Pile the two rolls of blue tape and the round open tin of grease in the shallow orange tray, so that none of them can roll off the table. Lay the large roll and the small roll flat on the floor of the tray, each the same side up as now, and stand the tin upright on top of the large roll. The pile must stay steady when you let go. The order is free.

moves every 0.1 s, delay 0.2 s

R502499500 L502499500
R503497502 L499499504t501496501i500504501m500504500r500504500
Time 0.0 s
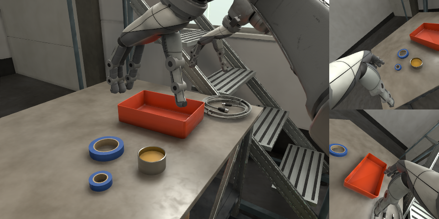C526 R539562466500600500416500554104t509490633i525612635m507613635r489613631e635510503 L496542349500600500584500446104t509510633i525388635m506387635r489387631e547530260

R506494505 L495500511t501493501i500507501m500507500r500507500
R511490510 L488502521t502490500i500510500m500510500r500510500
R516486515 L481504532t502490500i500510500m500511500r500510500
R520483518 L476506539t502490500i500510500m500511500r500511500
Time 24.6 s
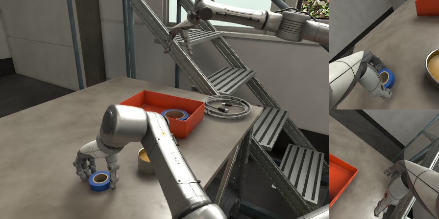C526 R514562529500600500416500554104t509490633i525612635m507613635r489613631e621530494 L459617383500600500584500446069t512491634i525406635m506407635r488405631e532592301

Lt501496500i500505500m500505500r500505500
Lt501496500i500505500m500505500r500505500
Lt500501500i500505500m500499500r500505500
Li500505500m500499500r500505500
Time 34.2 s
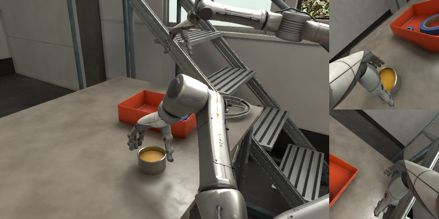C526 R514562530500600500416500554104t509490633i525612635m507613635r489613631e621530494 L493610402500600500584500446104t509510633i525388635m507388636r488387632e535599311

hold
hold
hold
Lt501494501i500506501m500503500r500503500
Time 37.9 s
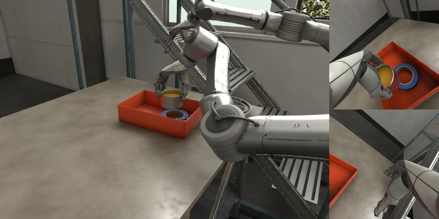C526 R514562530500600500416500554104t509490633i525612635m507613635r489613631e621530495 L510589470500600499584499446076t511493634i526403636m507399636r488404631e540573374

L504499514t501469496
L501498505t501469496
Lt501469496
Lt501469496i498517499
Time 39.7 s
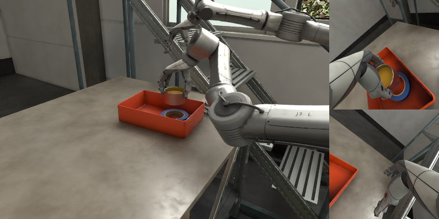C526 R515562530500600500416500554104t509490633i525612635m507613635r489613631e621530494 L512593477500600500584500446076t511493634i525403635m507400636r489404631e544573380

L501523499t500469496
L500515498t500469496
L500509499501500499500t500469496
Lt500469496
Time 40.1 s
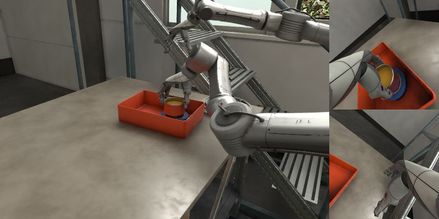C526 R514562530500600500416500554104t509490633i525612635m507613635r489613631e621530495 L511605478500600500584500446076t511493634i525403635m507400636r489404631e545578378

L501500498t500469496
Lt500469496
Lt500469496
Lt500477498i498513500m500508499r501503500
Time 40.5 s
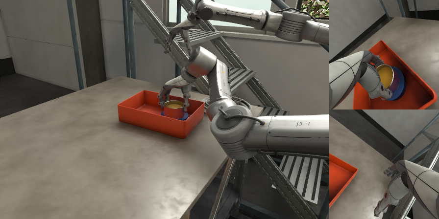C526 R515562530500600500416500554104t509490633i525612635m507613635r489613631e621530495 L511606478500600501584500446076t511493634i525403635m507400636r489404631e545579378

Lt500492500i499504500m500503500r500501500
L500499498t500501500i500499500m500499500r500499500
L500498498
L500497499i500499500m500499500r500499500
L500492499t500499500i500499500m500499500r500499500
L501485499t500502500i500497500m500497500r500497500
L501474498t499508500i500494500m500494500r500493500
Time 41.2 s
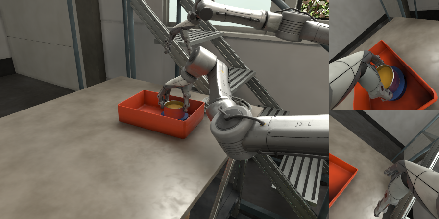C526 R514562530500600500416500554104t509490633i525612635m507613635r489613631e621530494 L511605478501600500584500446080t511496634i526401635m507398635r489402631e545578378

L502466498t498511500i500492500m500491500r500491500
L508458494t498511500i499490500m499492500r500490500e493478504
L515454490499500501500t499507499i499495500r500491500e489474498
L522457484i499497500e488477496
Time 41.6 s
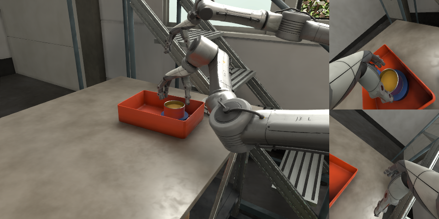C526 R515562530500600500416500554104t509490633i525612635m507613635r489613631e621530495 L513593477500600501584500446101t509507634i525391635m507389636r488393631e543572379

L526464482e492486495
L523475484
L517484488
L509493493
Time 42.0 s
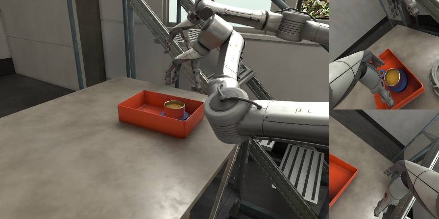C526 R515562530500600500416500554104t509490633i525612635m507613635r489613631e621530494 L522578471499600500584501446104t509510633i524390636m506387636r488387631e539566376

L503497497
hold
hold
hold
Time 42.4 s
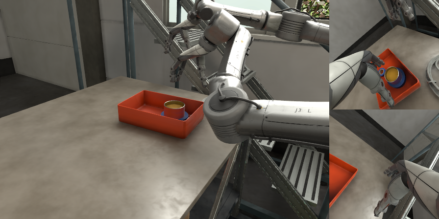C526 R514562530500600500416500554104t509490633i525612635m507613635r489613631e621530494 L524576470500600500584500446104t509510633i524390636m506387636r488387631e539566376

hold
hold
hold
hold
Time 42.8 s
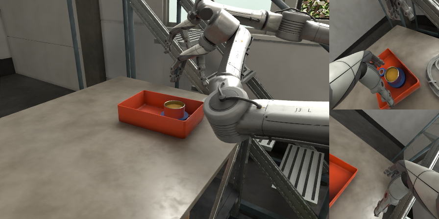C526 R515562530500600500416500554104t509490633i525612635m507613635r489613631e621530494 L524576470500600500584500446104t509510633i524390636m506387636r488387631e539566376

hold
hold
hold
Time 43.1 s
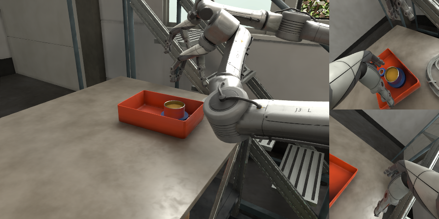C526 R515562530500600500416500554104t509490633i525612635m507613635r489613631e621530494 L524576470500600500584500446104t509510633i524390636m506387636r488387631e539566376

hold
hold
hold
hold
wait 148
done
